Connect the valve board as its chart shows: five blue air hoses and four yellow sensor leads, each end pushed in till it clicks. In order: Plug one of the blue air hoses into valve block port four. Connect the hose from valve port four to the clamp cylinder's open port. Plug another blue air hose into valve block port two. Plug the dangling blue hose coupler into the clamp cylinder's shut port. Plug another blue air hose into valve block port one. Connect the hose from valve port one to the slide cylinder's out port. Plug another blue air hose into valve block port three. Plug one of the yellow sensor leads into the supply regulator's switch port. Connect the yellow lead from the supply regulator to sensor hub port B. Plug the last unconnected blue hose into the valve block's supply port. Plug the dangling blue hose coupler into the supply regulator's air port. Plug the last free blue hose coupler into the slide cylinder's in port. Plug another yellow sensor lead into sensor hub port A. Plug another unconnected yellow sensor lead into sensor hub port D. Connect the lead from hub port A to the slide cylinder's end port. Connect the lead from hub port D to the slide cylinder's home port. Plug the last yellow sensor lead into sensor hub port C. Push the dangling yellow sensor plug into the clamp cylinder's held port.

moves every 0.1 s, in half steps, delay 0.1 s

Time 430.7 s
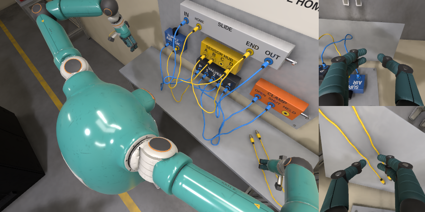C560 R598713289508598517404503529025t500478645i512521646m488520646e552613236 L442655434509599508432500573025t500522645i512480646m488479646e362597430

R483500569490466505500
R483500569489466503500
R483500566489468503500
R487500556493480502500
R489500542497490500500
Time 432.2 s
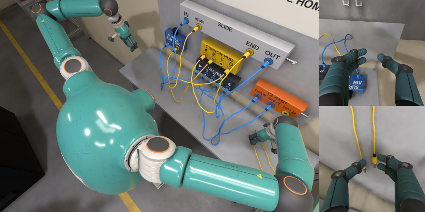C560 R596714319498600509400498494025t500478645i512520646m488520646e562624256 L442655434509599508431500573025t500522645i512480646m488479646e362597430

R525508544503498503500
R521506536501498501500
R514504526501498501500e506506529
R509502517
hold
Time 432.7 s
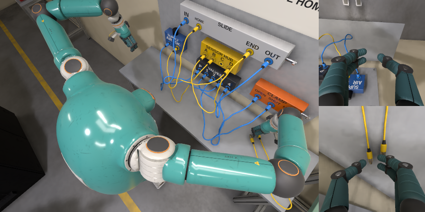C560 R601715327496599511400496492025t500478645i512520646m488520646e564628265 L442655434509599508432500573025t500522645i512480646m488479646e362597430

R501500501
hold
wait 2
R501514499500494500500
R504528496500488500500
R503532497500490500500
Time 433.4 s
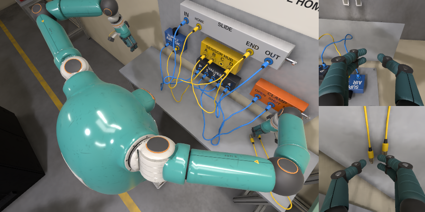C560 R602716327496599511401497490025t500478645i512520646m488520646e564628266 L442655434509599508432500573025t500522645i512480646m488479646e362597430

R503530500
R500524500
R500518500
R500510500
R500506500
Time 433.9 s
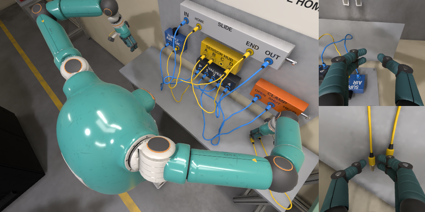C560 R603723327495599511401497486024t500479645i512520646m488520646e564633268 L442655434509599508432500573025t500522645i512480646m488479646e362597430

R499506499
hold
Rt500503500i500497500m500496500
Rt500504500i500496500
Rm500496500
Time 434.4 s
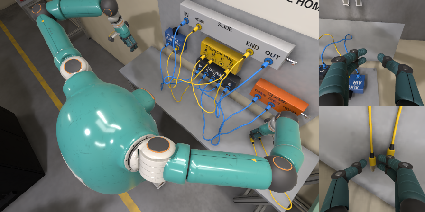C560 R603724327496599511401497486022t500480645i512520646m488519646e564633268 L442655434509599508431500573025t500522645i512480646m488479646e362597430

Rt500504500i500496500m500496500
Rt500504500i500496500m500496500
Rm500496500
Rt500504500i500496500m500495500
Rt500499500i500496500m500501500
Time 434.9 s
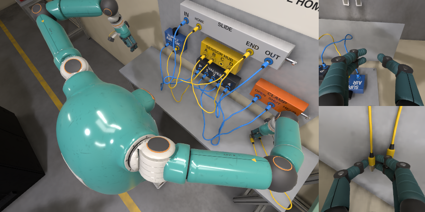C560 R603723327496599511401497486013t500484645i512515646m488514647e564633268 L442655434509599508432500573025t500522645i512480646m488479646e362597430

Rt500503499i500498500m500497499
Rt500510496i500494498m500492497
Rt500516493i500490496m500487495
Rt500516493i500489496
Rt500516493i500488495m500487494
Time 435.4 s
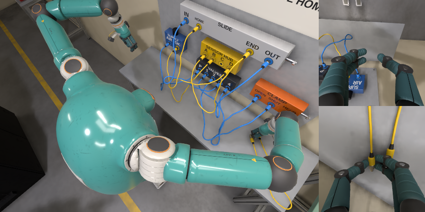C560 R602724327495599511401497486010t500486645i512514646m488513646e564633268 L442655434509599508432500573025t500522645i512480646m488479646e362597430

R501502496
R504498493500502500500
R509494481500508500500m500487495
R514492470500514500500
R521494457500520500500
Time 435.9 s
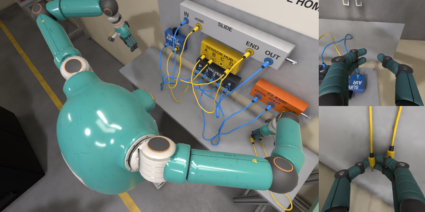C560 R604723324496599511401497490009t500486645i512514646m488513646e564632265 L442655434509599508432500573025t500522645i512480646m488479646e362597430

R523498451500522500500
R524500446500522500500
R523502448500522500500
R521504457501520499500e496492483
R515506468500516500500
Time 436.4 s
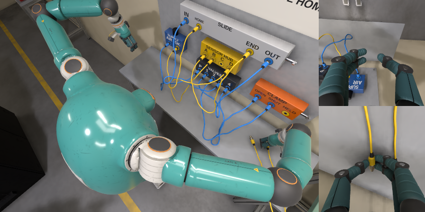C560 R610723311498599512401497510009t500487644i512514646m488513646e562630258 L442655434509599508432500573025t500522645i512480646m488479646e362597430

R510504480
R504510490500504500500t500511495i500491497m500490496
R501504499t500504499i500497499m500497499
Rt500499500i500501500m500501500
Rt500498500i500502500m500502500
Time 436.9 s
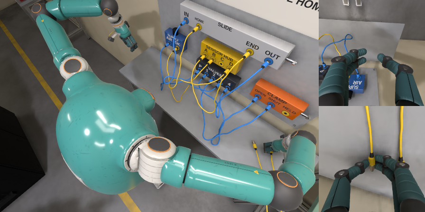C560 R611724307499599513401497516011t500486645i512514646m488513647e562630257 L442655434509599508432500573025t500522645i512480646m488479646e362597430

Rt500497500i500503500m500503500
Rt500496500i500505500m500504500
Rt500496500
Rt500496500i500505500
Rt500496500
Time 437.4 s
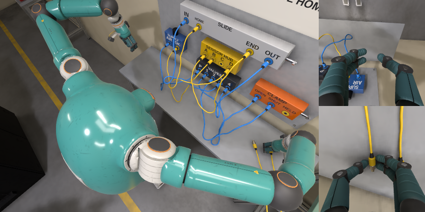C560 R611724307499599512401497516018t500482644i512518646m488518647e562630257 L442655434509599508432500573025t500522645i512480646m488479646e362597430

hold
R500498500i500502501
R500482500
R497464503t500500501i500499501m500502500
R484460515499498499500
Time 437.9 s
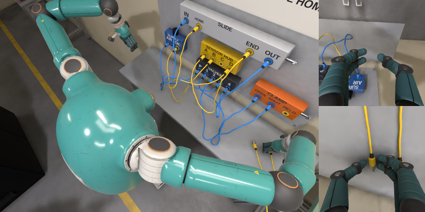C560 R611721307499599512401497516024t500479644i512522646m488518647e562628256 L442655434509599508432500573025t500522645i512480646m488479646e362597430

R469470526497494500500t500500501
R456484536496488502500
R451494539496486502500
R447500541496484502500
R451500539496484502500i500501500
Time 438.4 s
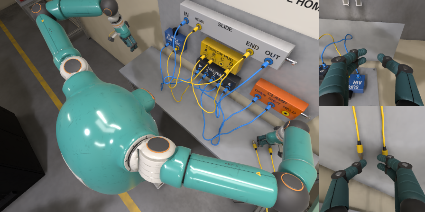C560 R601716315498600509400497507024t500479645i512520647m488520647e562625257 L442655434509599508431500573025t500522645i512480646m488479646e362597430

R459500533497488500500
R470500524497492500500e503494514
R482500514
hold
R499500501
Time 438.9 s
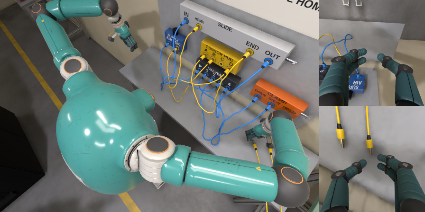C560 R593716322497600506400497499024t500479645i512521647m488520647e563624260 L442655434509599508432500573025t500522645i512480646m488479646e362597430

hold
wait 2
R504504484500496500500
R506510470497494500500
R507514463
R507518466499496499500
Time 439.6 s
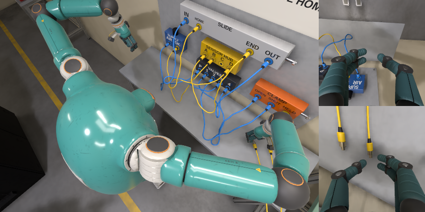C560 R593717318497600505400497496024t500479645i512521647m488520647e562624257 L442655434509599508432500573025t500522645i512480646m488479646e362597430

R505524477
R501530487
R500530494
R501524499
R500514500
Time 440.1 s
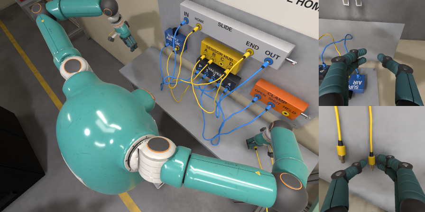C560 R594723314497600505400497495024t500479645i512521647m488520647e562627256 L442655434509599508432500573025t500522645i512480646m488479646e362597430

R497510500t500498501
hold
R497510500500500503500
Rt500497501
Ri500499500
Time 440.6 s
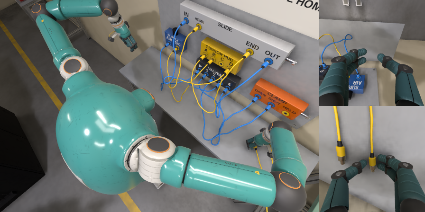C560 R594724314498600505400498496023t500480645i512520646m488520647e562627257 L442655434509599508432500573025t500522645i512480646m488479646e362597430

R497508500
R499502499
R500496497t500497502
hold
R500502500t500498501i500501500
R500508500t500500499
R499512499
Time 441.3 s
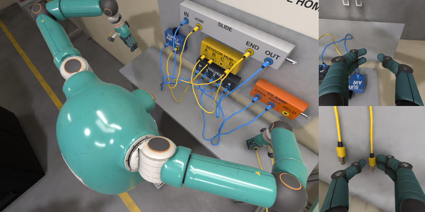C560 R594723313497600505400497495026t500477646i512520646m488520647e562627256 L442655434509599508432500573025t500522645i512480646m488479646e362597430

hold
Rt500500501
R496510499t500503501i500496500m500495500
hold
R496510499t500504500i500496500m500495500
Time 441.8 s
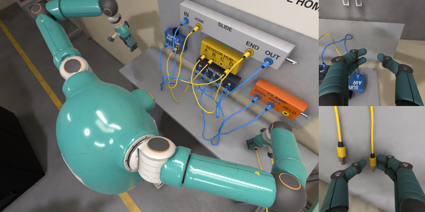C560 R595724313498600505400498495022t500479645i512518646m488517647e562627256 L442655434509599508432500573025t500522645i512480646m488479646e362597430

Rt500505500i500496500m500494500
Rt500505500i500496500m500495500
Rt500505500i500496500m500494500
Rt500505500i500496500m500494500
Rt500501500i500495500m500499500
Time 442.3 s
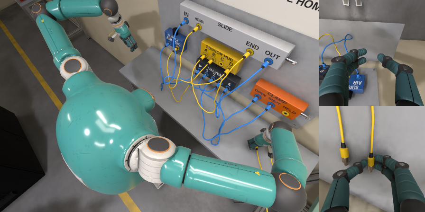C560 R595724313498600505400498495013t500482646i512514647m488511647e562627256 L442655434509599508432500573025t500522645i512480646m488479646e362597430

Ri500498500
Rt500508497i500496498m500493497
Rt500516494i500491496m500487495
Rt500521491i500487494m500484493
R496508499
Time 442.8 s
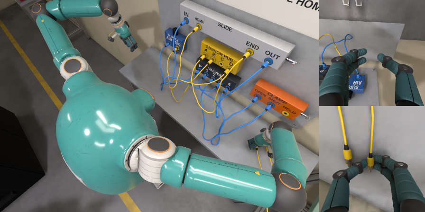C560 R595724313498600505400498495010t500483645i512512646m488509647e562627256 L442655434509599508432500573025t500522645i512480646m488479646e362597430

R496504499
R496496499
R496490499
R500480500
R500472500
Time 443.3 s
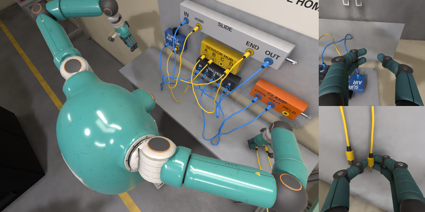C560 R594722313497600505400497495010t500483645i512512646m488509647e562626255 L442655434509599508432500573025t500522645i512480646m488479646e362597430

R500470500
R500472500
R500480500
hold
hold
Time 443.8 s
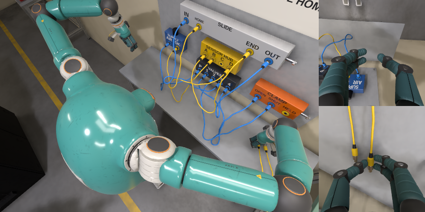C560 R594716313497600505400497495010t500483645i512512646m488509647e561623254 L442655434509599508432500573025t500522645i512480646m488479646e362597430

hold
hold
hold
hold
hold
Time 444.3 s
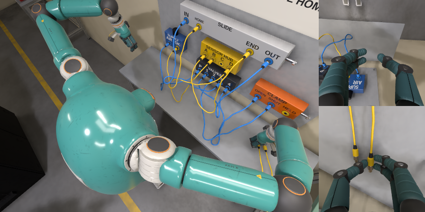C560 R594716313497600505400497495010t500483645i512512646m488509647e561623254 L442655434509599508432500573025t500522645i512480646m488479646e362597430

hold
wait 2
R491480498500502500500e498480493
R483456492500504500500t500521490i500485493m500483491
R475434486500508500500t500522490i500484493m500482491
R468420482500512500500
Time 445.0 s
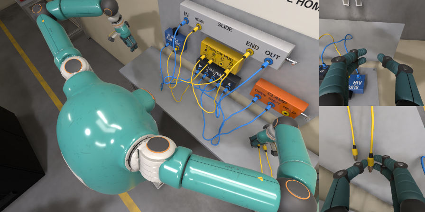C560 R591707312497600505400497499009t500483645i512511646m488509646e560617250 L442655434509599508432500573025t500522645i512480646m488479646e362597430

R465416482500514500500
R462416485500516500500
R458416489500518500500
R454416494500518500500
R452420499500516500500
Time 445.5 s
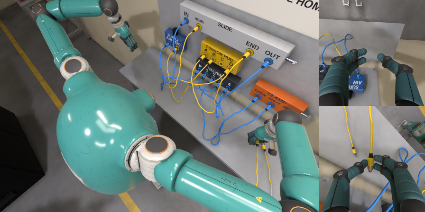C560 R580684308499600506401498514009t500484645i512511646m488509646e552606238 L442655434509599508432500573025t500522645i512480646m488479646e362597430

R449422505500516500500
R443424513500516500500
R440428518500516500500
R439432523500518500500
R439434526500518500500
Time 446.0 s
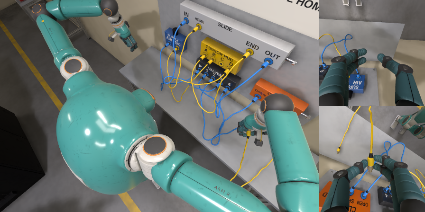C560 R564664312501600507404499529009t500484645i512511646m488509646e548600235 L442655434509599508432500573025t500522645i512480646m488479646e362597430

R438436530500516500500
R438438535500516500500e513486528
R440442545501516501500e519484544
R442448555501516501500
R445458566500518500500
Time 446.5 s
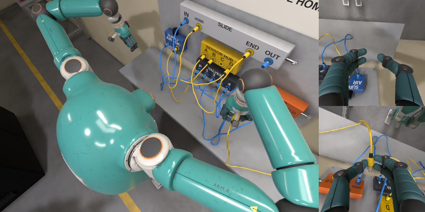C560 R549649321503600507409499542009t500484645i512511646m488509646e551597241 L442655434509599508432500573025t500522645i512480646m488479646e362597430

R450466573500518500500
R456474581500518500500
R460480585501516499500
R463486588501516499500e510484601
R466490588501516499500e500482600
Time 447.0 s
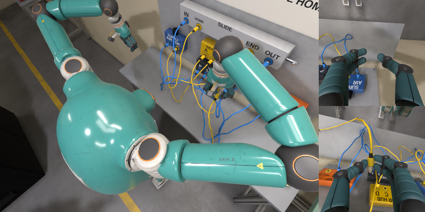C560 R536641345505600506418501557009t500484645i512511646m488509646e560594272 L442655434509599508432500573025t500522645i512480646m488479646e362597430

R470494589501516499500
R479504592500516500500
R493516591501512501500i500484492
R507530587
R523544578501502499500
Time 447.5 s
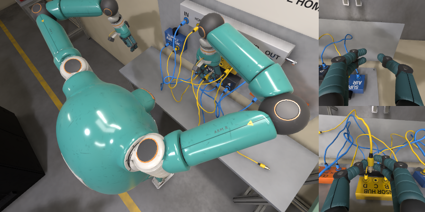C560 R532642367506600505425501566009t500484645i512511646m488509646e558593293 L442655434509599508431500573025t500522645i512480646m488479646e362597430

R534552569
R541552562e495526541
R544546556
R539532543
R528520528
